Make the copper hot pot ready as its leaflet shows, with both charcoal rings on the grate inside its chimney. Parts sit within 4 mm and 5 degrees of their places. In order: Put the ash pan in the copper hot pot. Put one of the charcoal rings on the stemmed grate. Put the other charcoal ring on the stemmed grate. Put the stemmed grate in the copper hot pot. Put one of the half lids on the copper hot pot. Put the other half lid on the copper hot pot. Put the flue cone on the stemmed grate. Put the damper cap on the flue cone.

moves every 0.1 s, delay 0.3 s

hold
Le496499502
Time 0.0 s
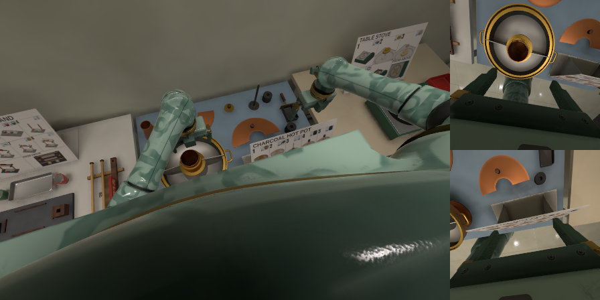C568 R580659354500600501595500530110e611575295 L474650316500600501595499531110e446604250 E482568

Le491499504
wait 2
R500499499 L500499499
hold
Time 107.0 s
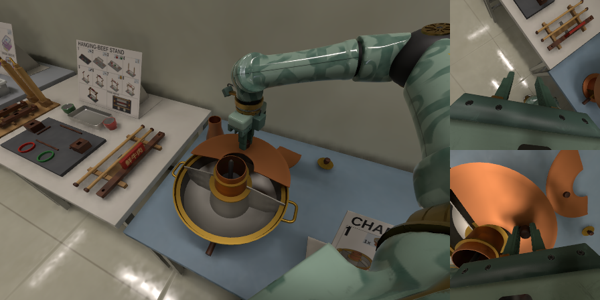C547 R517601351502600499564500577021e583530331 L383578275486588545595500530044e373548183 E472547

R493504484504499499500
R494507487504500499500
R496509492502500499500
R497508495
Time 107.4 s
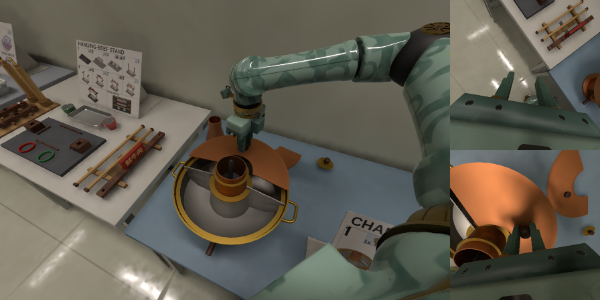C547 R515602348503600502563497577021e582530331 L383578275486588545595500530044e373548183 E472547

R499506496498500501500
R499504496497500501500
R499503496497500501500
R499502498498500502500
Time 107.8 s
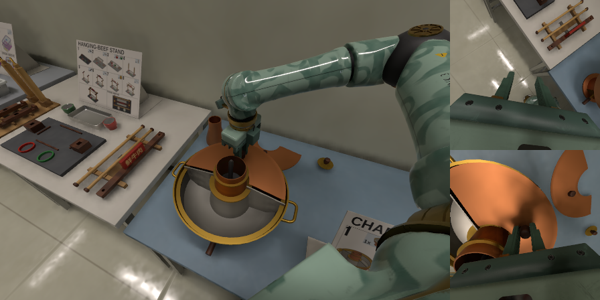C547 R513606344504600505563493577021e580531332 L383578275486588545595500530044e373548183 E472547

R500501499498500502500
R501501500498500501500
hold
R500500500499500500500
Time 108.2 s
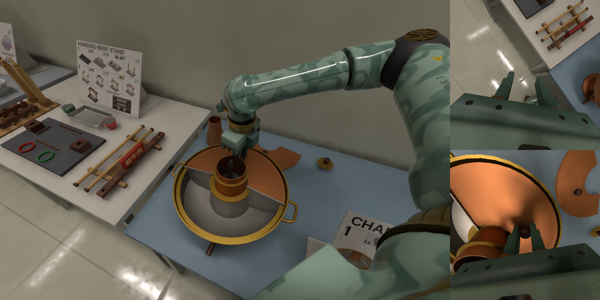C547 R513608343502600501563498577021e580533332 L383578275486588545595500530044e373548183 E472547

hold
hold
R500501499500500500512
hold
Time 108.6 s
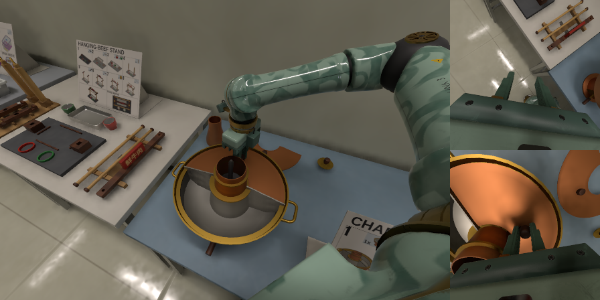C547 R513609343501600499563500577021e581534332 L383578275486588545595500530044e373548183 E472547

hold
hold
R501499500
R501498500
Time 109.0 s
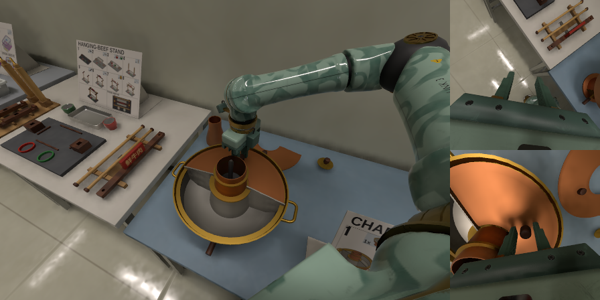C547 R513609343501600499563500577033e580534332 L383578275486588545595500530044e373548183 E472547

R500495500
R500489500
R500482500
R500474499
R500470499
R500473500
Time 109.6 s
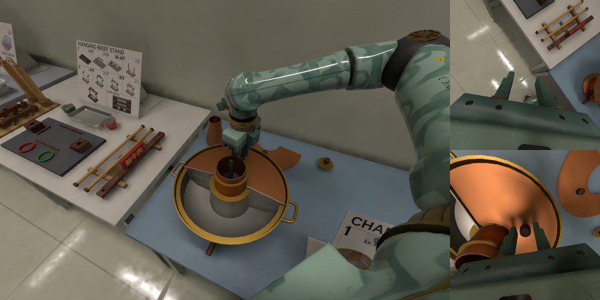C547 R513607343501600499563500577033e581532332 L383578275486588545595500530044e373548183 E472547

R500478500
R501486500
R501494500
R500498500
